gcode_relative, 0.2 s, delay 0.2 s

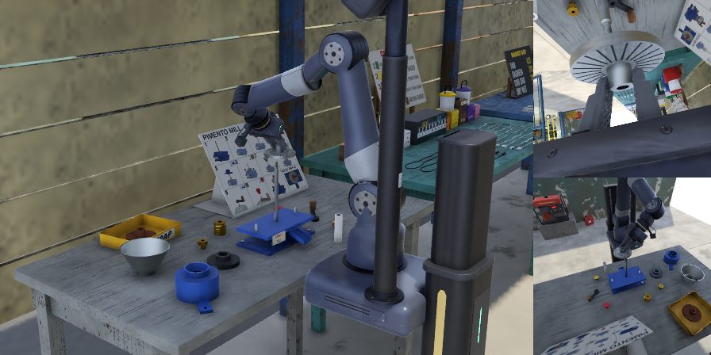R 478 -128 296, 6 -71 -71, 100 8 0, 24. Base. Camera -799 1441 817, 62 -73 -29, -77 -64 -1

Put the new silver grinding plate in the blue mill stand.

G91 G1 X0.1 Y0.7 Z-0.6 A0.0 B0.0 C0.0 S0.4
